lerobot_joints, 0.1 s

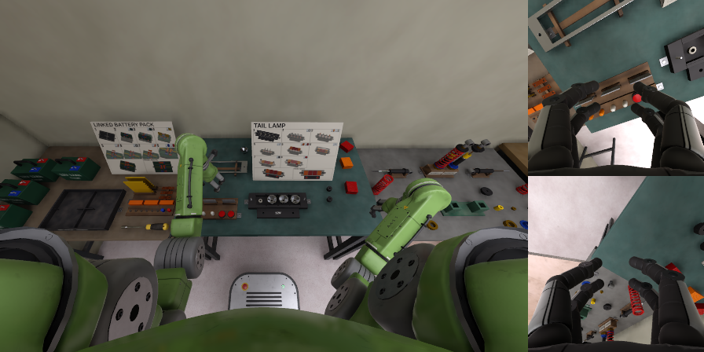R joints 45 -9 30 98 126 141 42, 350 -475 128, 12 -11 -99, 78 63 2, 37, tips 18 -27 147, 18 27 147, -18 27 147, -18 -27 147. L joints 4 -19 69 60 49 -133 109, 493 223 158, 10 1 -100, -44 -90 -5, 48, tips 18 32 146, 18 -32 146, -18 -32 146, -18 32 146. Torso joints 837. Base. Head 0 57. Camera 92 -2 822, 55 0 -84, 0 -100 0
{"right_j1.pos": 45.2, "right_j2.pos": -9.4, "right_j3.pos": 29.6, "right_j4.pos": 98.1, "right_j5.pos": 125.6, "right_j6.pos": 140.5, "right_j7.pos": 41.6, "right_grip.pos": 30, "right_thumb_x.pos": 18.1, "right_thumb_y.pos": -26.9, "right_thumb_z.pos": 146.8, "right_index_x.pos": 18.4, "right_index_y.pos": 26.6, "right_index_z.pos": 146.9, "right_middle_x.pos": -18.4, "right_middle_y.pos": 27.3, "right_middle_z.pos": 147.0, "right_ring_x.pos": -18.4, "right_ring_y.pos": -27.2, "right_ring_z.pos": 146.9, "left_j1.pos": 3.5, "left_j2.pos": -19.1, "left_j3.pos": 69.0, "left_j4.pos": 60.4, "left_j5.pos": 48.8, "left_j6.pos": -132.8, "left_j7.pos": 109.2, "left_grip.pos": 38, "left_thumb_x.pos": 18.4, "left_thumb_y.pos": 31.9, "left_thumb_z.pos": 146.4, "left_index_x.pos": 18.4, "left_index_y.pos": -32.0, "left_index_z.pos": 146.4, "left_middle_x.pos": -18.4, "left_middle_y.pos": -32.0, "left_middle_z.pos": 146.4, "left_ring_x.pos": -18.4, "left_ring_y.pos": 32.0, "left_ring_z.pos": 146.4, "t1.pos": 837.3, "forward.pos": 0.0, "left.pos": 0.0, "turn_left.pos": 0.0, "pan.pos": -0.1, "tilt.pos": 56.9}

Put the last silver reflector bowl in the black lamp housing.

{"right_j1.pos": 44.8, "right_j2.pos": -9.0, "right_j3.pos": 29.4, "right_j4.pos": 97.7, "right_j5.pos": 125.5, "right_j6.pos": 140.4, "right_j7.pos": 41.9, "right_grip.pos": 29, "right_thumb_x.pos": 18.1, "right_thumb_y.pos": -26.8, "right_thumb_z.pos": 146.8, "right_index_x.pos": 18.4, "right_index_y.pos": 26.5, "right_index_z.pos": 146.9, "right_middle_x.pos": -18.4, "right_middle_y.pos": 27.5, "right_middle_z.pos": 147.0, "right_ring_x.pos": -18.4, "right_ring_y.pos": -27.1, "right_ring_z.pos": 146.9, "left_j1.pos": 3.4, "left_j2.pos": -18.3, "left_j3.pos": 68.6, "left_j4.pos": 59.8, "left_j5.pos": 48.7, "left_j6.pos": -132.7, "left_j7.pos": 109.1, "left_grip.pos": 38, "left_thumb_x.pos": 18.4, "left_thumb_y.pos": 32.0, "left_thumb_z.pos": 146.4, "left_index_x.pos": 18.4, "left_index_y.pos": -31.6, "left_index_z.pos": 146.3, "left_middle_x.pos": -18.4, "left_middle_y.pos": -31.6, "left_middle_z.pos": 146.3, "left_ring_x.pos": -18.4, "left_ring_y.pos": 31.6, "left_ring_z.pos": 146.4, "t1.pos": 837.3, "forward.pos": 30.9, "left.pos": 0.8, "turn_left.pos": 0.1, "pan.pos": 0.0, "tilt.pos": 56.8}
